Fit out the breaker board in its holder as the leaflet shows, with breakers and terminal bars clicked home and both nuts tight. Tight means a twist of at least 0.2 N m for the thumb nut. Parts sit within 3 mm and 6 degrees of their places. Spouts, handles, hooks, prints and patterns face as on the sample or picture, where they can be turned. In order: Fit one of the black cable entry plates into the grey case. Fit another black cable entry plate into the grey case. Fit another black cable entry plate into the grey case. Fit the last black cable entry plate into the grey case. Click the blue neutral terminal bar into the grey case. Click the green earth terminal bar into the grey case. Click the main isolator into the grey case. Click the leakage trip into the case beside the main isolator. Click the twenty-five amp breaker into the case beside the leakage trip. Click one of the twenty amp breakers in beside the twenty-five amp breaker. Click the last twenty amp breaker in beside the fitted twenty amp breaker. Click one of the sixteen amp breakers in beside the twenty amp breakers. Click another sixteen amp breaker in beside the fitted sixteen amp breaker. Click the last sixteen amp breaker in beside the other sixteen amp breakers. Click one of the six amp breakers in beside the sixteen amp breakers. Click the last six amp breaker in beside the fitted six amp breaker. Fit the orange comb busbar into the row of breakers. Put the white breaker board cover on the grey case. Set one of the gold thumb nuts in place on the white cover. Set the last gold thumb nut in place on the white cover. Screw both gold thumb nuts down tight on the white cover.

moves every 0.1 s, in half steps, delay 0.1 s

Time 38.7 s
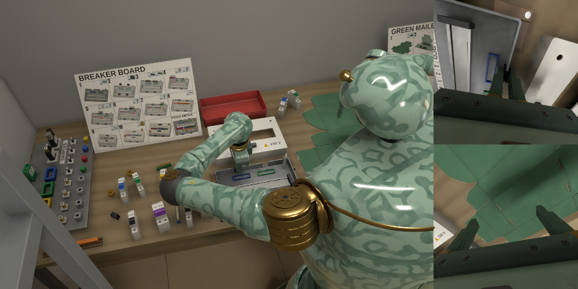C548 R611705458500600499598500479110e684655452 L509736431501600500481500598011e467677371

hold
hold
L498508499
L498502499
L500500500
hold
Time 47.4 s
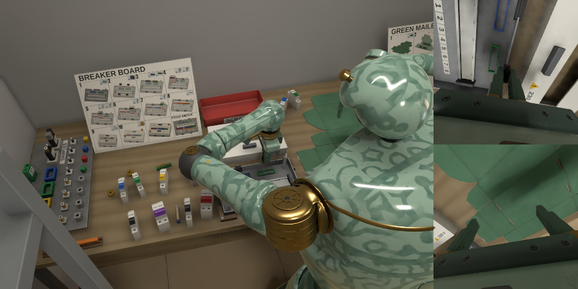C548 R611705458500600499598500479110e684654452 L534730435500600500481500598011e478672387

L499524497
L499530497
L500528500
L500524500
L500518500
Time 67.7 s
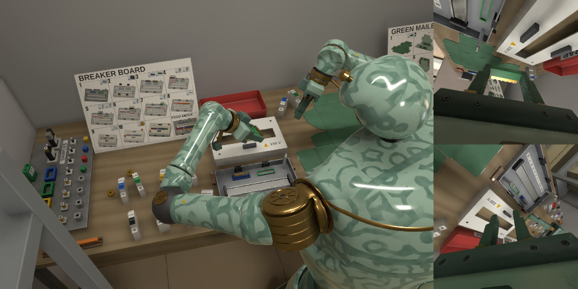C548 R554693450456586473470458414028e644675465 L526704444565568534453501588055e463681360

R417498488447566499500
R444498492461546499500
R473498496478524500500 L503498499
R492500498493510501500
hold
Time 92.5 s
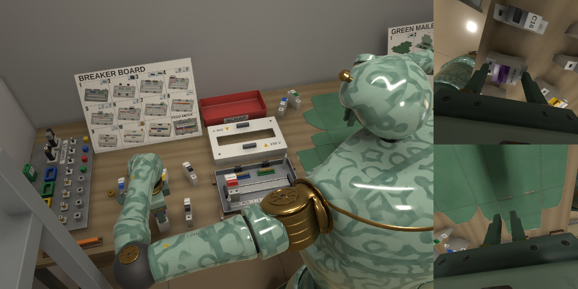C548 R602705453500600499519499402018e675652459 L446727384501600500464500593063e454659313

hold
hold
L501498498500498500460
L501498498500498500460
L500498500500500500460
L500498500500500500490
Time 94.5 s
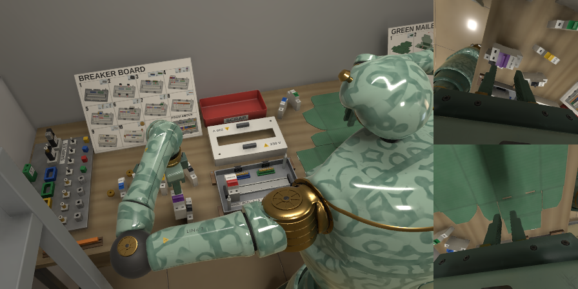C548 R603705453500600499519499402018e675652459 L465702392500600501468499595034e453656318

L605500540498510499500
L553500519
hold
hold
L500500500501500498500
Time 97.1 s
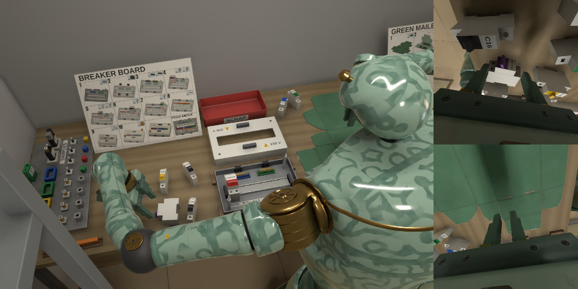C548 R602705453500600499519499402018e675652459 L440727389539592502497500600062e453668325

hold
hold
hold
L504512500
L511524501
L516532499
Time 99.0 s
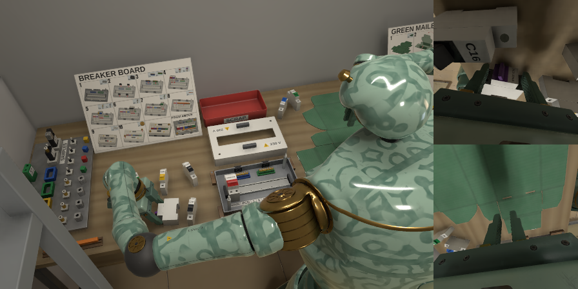C548 R602705453500600499519499402018e675652459 L444737389538592502497500600062e454671325

hold
hold
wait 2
L500476500
L500450500499500502500
L502412501501500503500
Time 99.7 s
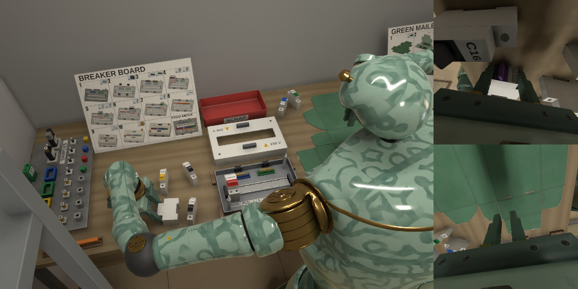C548 R602705453500600499519499402018e675652459 L444736389538592501497500600045e454671324

L510386503501500507500
L527374509498498521500
L546384516498496537500
L567412522497496547500
L583446527497494552500
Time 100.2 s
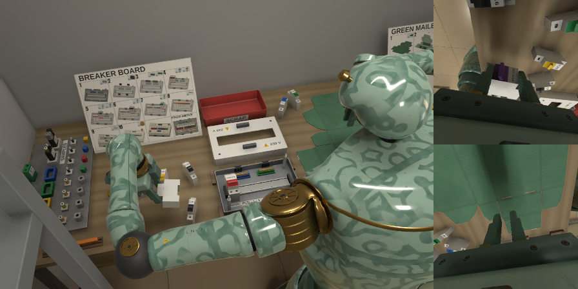C548 R602705453500600499519499402018e675652459 L449709391522597501495500600045e453660320

L591476529496494554500
L591490529494494553500
L591494529494494553500
L591492531494494553500e508456642
L591492531494494553500e529414668
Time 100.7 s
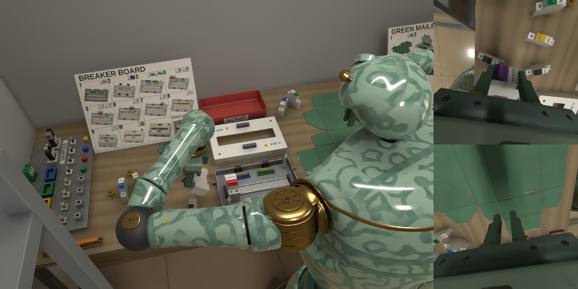C548 R602705453500600499519499402018e675652459 L472702398473596497491500600045e452658337

L593490528493494555500e562374686
L589490523493494555500e614366694
L588486525492492556500e657380684
L588486525491492554500
L591486524492494552500
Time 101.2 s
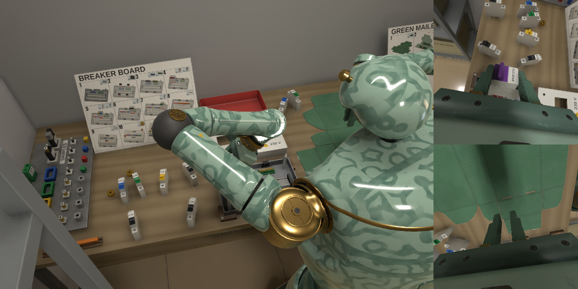C548 R603705453500600499519499402018e675652459 L495701405430570489485501599045e474630384

L575496519492496547500
L553508515494498539500
L528546507496500522500e577548538
L511578501e528582529
L503580499e504578520
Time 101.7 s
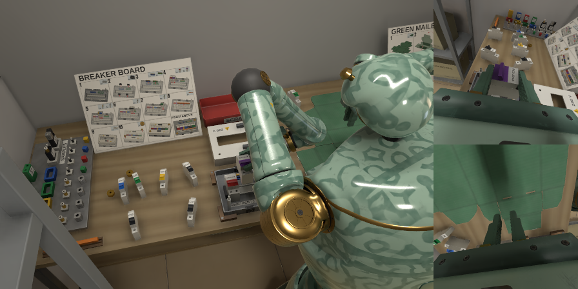C548 R603705453500600499519499402018e675652459 L512706409409538483481500598045e515632407

L500560500e493562510
L501534498e491542505
L501512498500500500500
hold
hold
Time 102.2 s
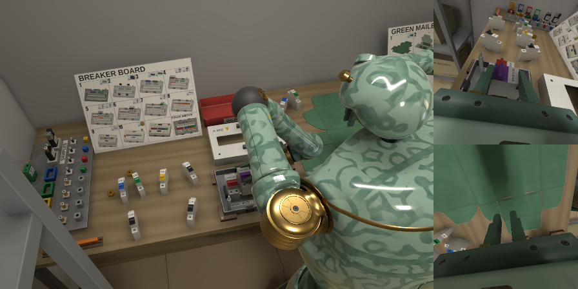C548 R603705453500600499519499402018e675652459 L512717410409538483482500598045e515641409

L496504498
L493512496
L493518496
L495520497
L496522498
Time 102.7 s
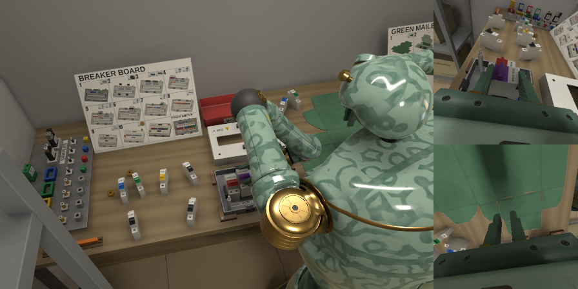C548 R602705453500600499519499402018e675652459 L511719409409538483482500598045e514643409

L498522499
L498516499
L499510497
L499510497
L498512499
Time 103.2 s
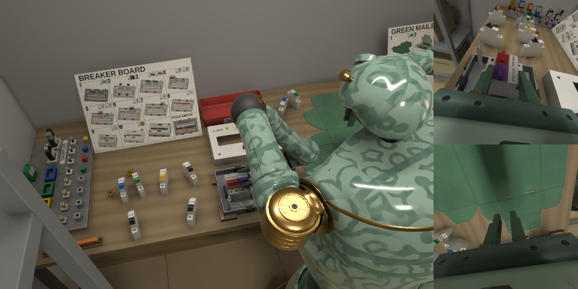C548 R603705453500600499519500402018e675652459 L510723409409537483482500598045e514648409

L498512499
L498510499
L501504498
L501496498
L503494499
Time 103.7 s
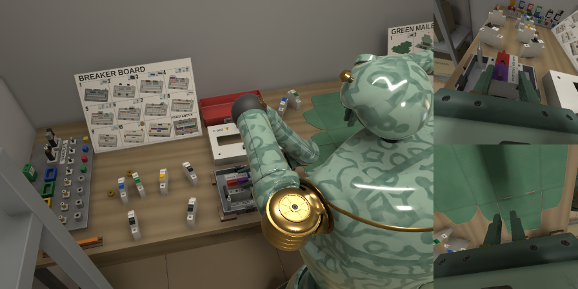C548 R603705453500600499519499402018e675652459 L510723409409537483482500598045e514647409

hold
hold
hold
L503494499501500498518
hold
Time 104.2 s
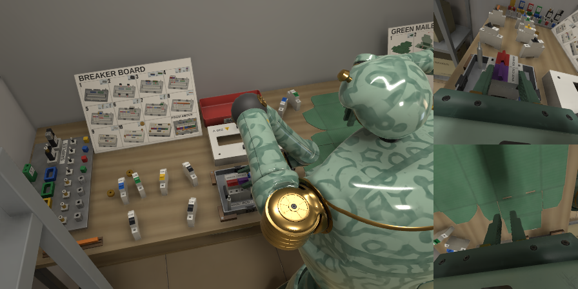C548 R602705453500600499519499402018e675652459 L510723409409537483482500598045e514647409

hold
hold
hold
hold
hold
L494476499499500497500
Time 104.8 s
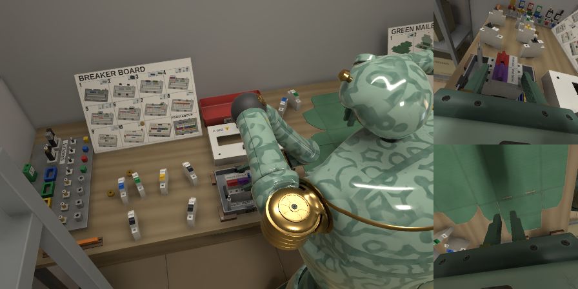C548 R603705453500600499519499402018e675652459 L510723409409538483482500598063e514646409

L481454502500500491500e456458485
L446442505502500477500e387450458
L412450508504500460500e326462419
L388474510504502446500e303486379
L385498513506504438500e309530344
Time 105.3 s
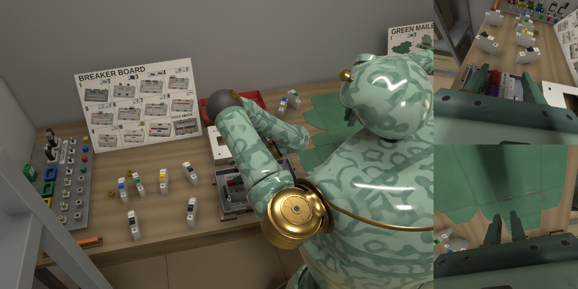C548 R603705453500600499519499402018e675652459 L500713411417553484482502598063e493638401

L385510513508506433500e334574316
L378512512509508431500
L370510512509508431500
L370508512511508432500
L378504513513508437500
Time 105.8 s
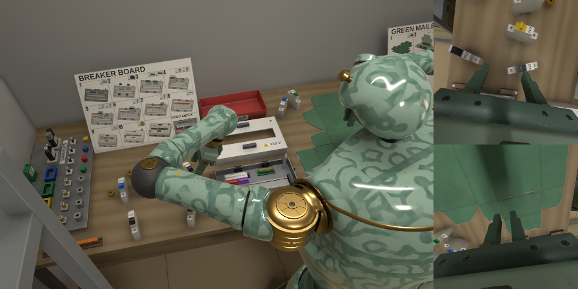C548 R602705453500600499519499402018e675652458 L469714415462592491489505599063e455653357

L391504513512508448500
L427512509510504467500
L464524505506502483500
L487520503
L497510501
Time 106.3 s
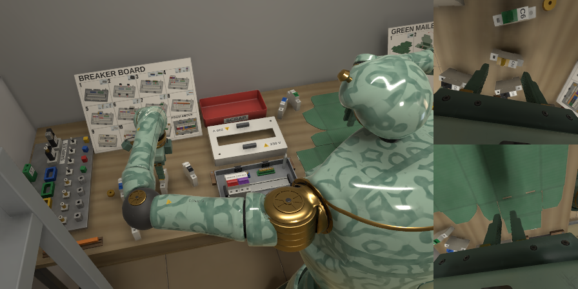C548 R602705453500600499519499402018e675652459 L446716418500600500495500600063e453659345

hold
hold
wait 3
L502500501
hold
hold
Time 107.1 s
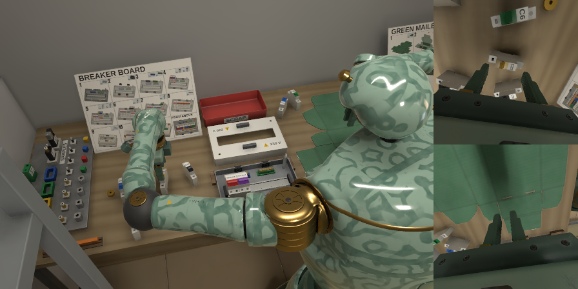C548 R602705453500600499519499402018e675652459 L446718418501600500495500600063e453660346

hold
L501508498
L501518498
L501532498
L501538498
L501536498
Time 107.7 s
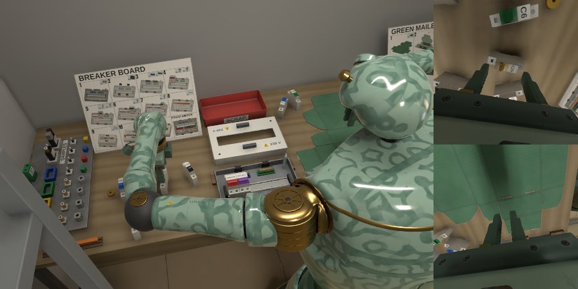C548 R602705453500600499519499402018e675652459 L446722418501600500495500600063e453662346

L500526500
L500514500
hold
hold
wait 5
L501498498500500500471
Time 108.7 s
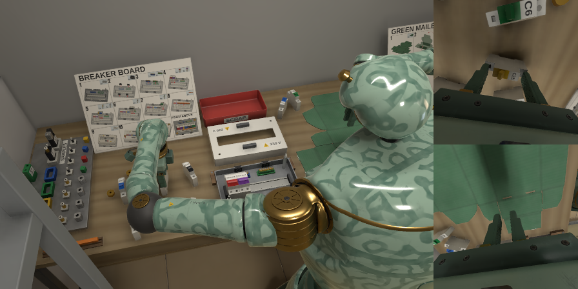C548 R602705453500600499519499402018e675652459 L446728418501600500495500600063e454664346

hold
hold
hold
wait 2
L500474500
L507446499
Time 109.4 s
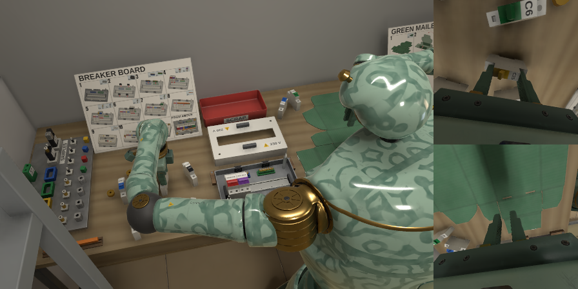C548 R602705453500600499519499402018e675652459 L446728418501600500495500600044e454664346

L537410498501498498500
L572388495
L606398492500496500500
L630428490498494499500
L641464489498492499500e503466521
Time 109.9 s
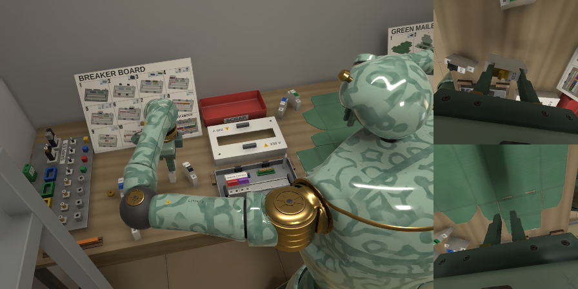C548 R602705453500600499519499402018e675652459 L459706417500600501494499600044e452655344

L644486488498490499500
L644498488499488497500
L644500488499490497500
L646500489499492497500
L637500489499494497500
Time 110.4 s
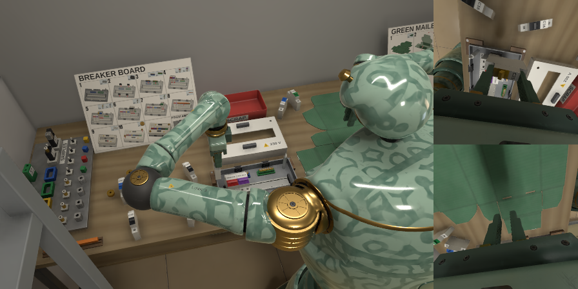C548 R602705453500600499519499402018e675652458 L496701414500600500485500599044e454649354

L612502490501494498500
L580512492
L542544496
L515574496498500499500
L504578497
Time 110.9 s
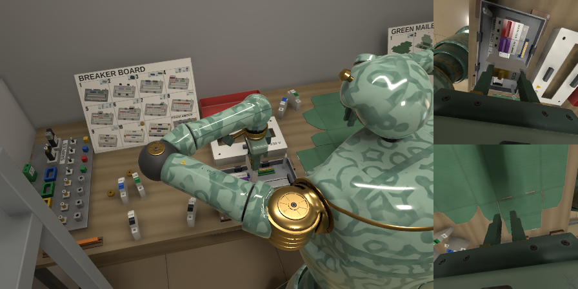C548 R603705453500600499519499402018e675652458 L520705412500600501481499598044e460648369

L501562498
L501536498
hold
hold
hold
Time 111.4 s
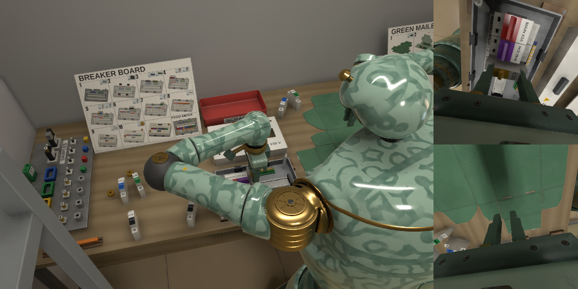C548 R602705453500600499519499402018e675652458 L520719411501600500481500598044e461657370

L498506499
L496514498
L496518498
L496520500
L498522499
L498520499
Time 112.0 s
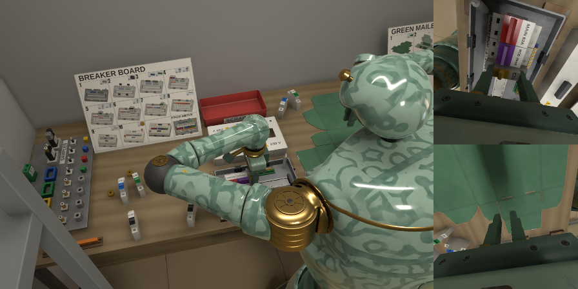C548 R602705453500600499519499402018e675652458 L520722411501600500481500598044e461660369

L500518500
L500516500
L501518498
L501522498
hold
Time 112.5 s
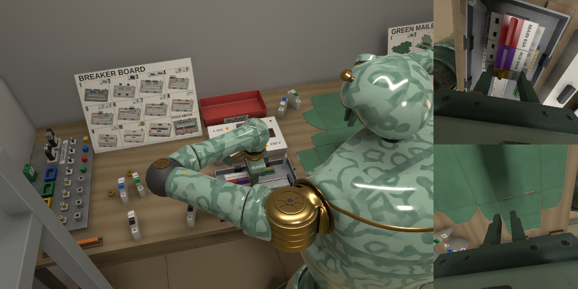C548 R603705453500600499519500402018e675652458 L520725411500600500481500598044e461662369

L500518500
L501506498
L501496498
L501492498
hold
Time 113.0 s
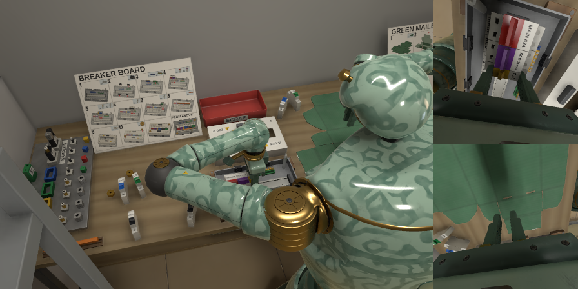C548 R602705453500600499519499402018e675652458 L519725411500600500481500598044e461662369

hold
hold
L501492498500500500520
hold
hold
hold
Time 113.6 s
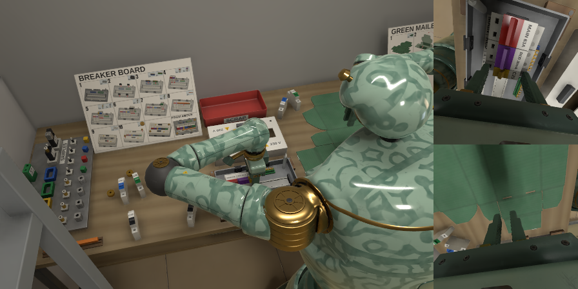C548 R603705453500600499519499402018e675652458 L520724411500600500481500598064e461661369

L500502500
hold
hold
hold
L496478500
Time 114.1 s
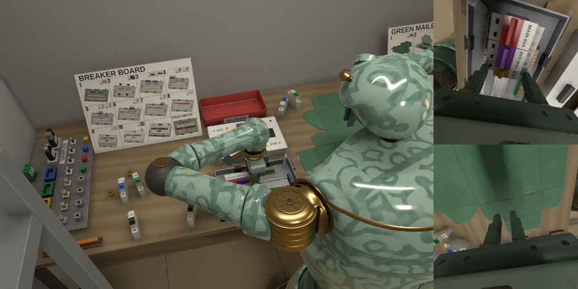C548 R603705453500600499519499402018e675652458 L520725411500600500481500598064e461661369

L485456499
L452446499
L417450497
L388470496
L375490497500498500500
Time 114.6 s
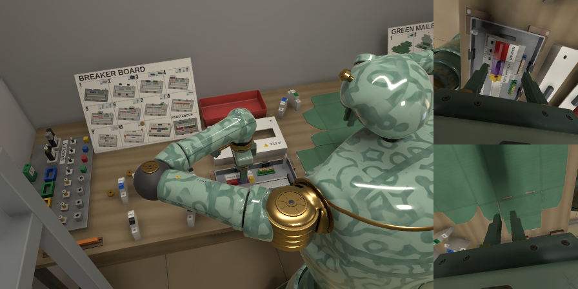C548 R603705453500600499519499402018e675652458 L507714411500600501481500598064e457655361

L370500497500496500500
L368500496500496500500
L368498496
L368500496499496502500
L368500497
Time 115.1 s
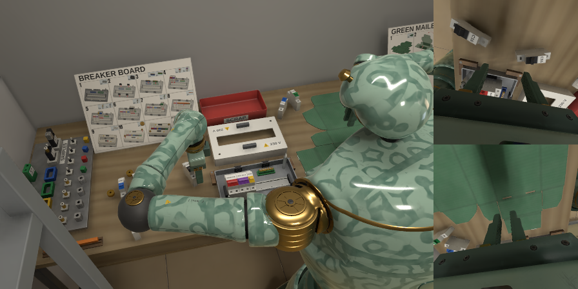C548 R603705453500600499519499402018e675652458 L472714411502600500478500598064e452655342

L369500498501496503500
L369500498502496501500
L367500495
L368498497501496503500
L369498498
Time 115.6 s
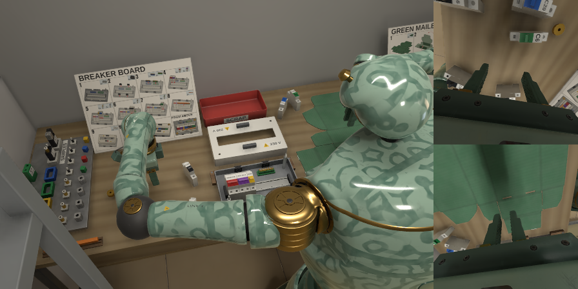C548 R602705453500600499519499402018e675652458 L437714410502600501475500597064e452656338

L383500498
L400504500
L437516500
L470526501
L490520502
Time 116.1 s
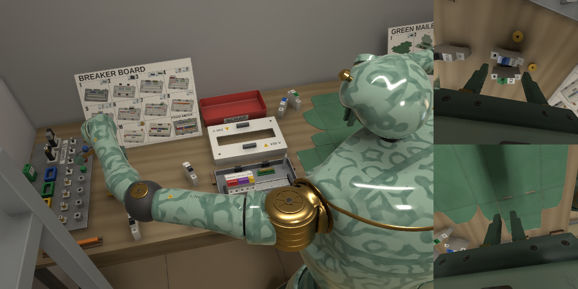C548 R602705453500600499519499402018e675652458 L413716410502600501474500597064e453658349

L499506502499500502500
hold
L502500501
hold
L500508500
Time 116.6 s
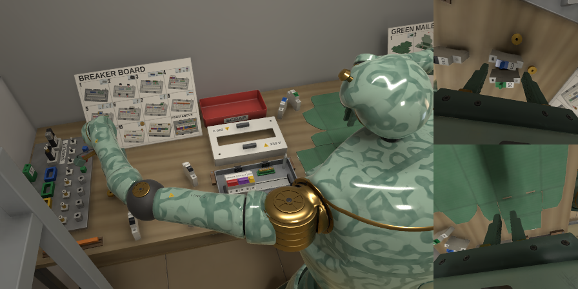C548 R602705453500600499519499402018e675652458 L412718410501600501474500597064e454659351

L502518501
L502532501
L500540500
L500536500
L500528500
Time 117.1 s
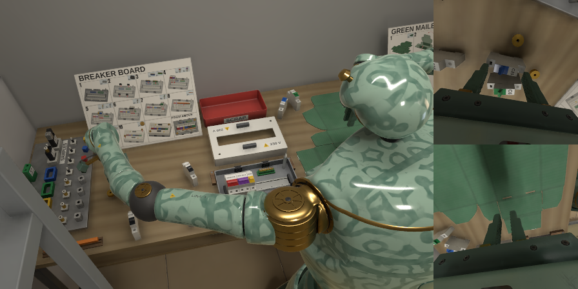C548 R602705453500600499519499402018e675652458 L412725411501600500474500597064e455662352

L501514498
L501504498
hold
hold
L500498500500498500469
hold
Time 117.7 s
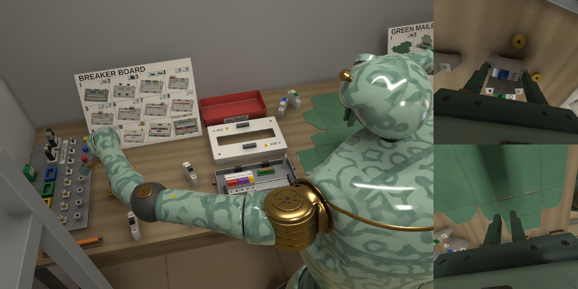C548 R602705453500600499519499402018e675652458 L412728411501600501474500597064e455663352

hold
hold
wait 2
L501478498
L503452499
L507418499
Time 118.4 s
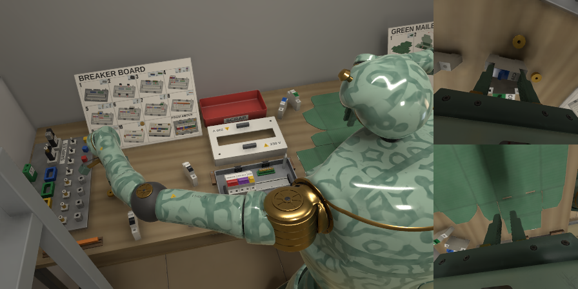C548 R602705453500600499519499402018e675652458 L412727411501600500473500596044e455663352

L518396500
L551400500e488454465
L586420502500502500500e488460452
L615454503
L628482503499502497500
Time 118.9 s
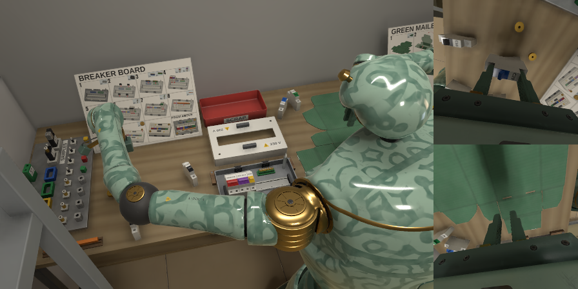C548 R602705453500600499519499402018e675652459 L425703411499600501474499597044e452652342

L634496503499502497500
L632500503499502497500
L637500502499504497500
L635500502
L634500503499504497500
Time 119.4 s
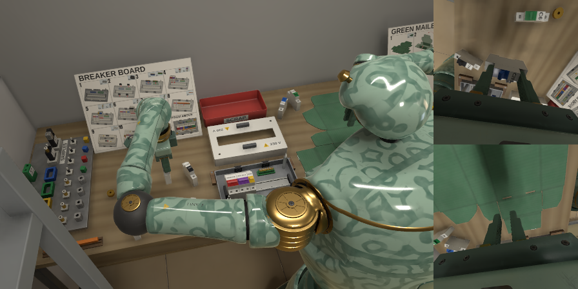C548 R602705453500600499519499402018e675652459 L456702411500600501476499597044e451651339

L634498503
L636498504501504498500
L637500502
L634500503498504499500
L634500503
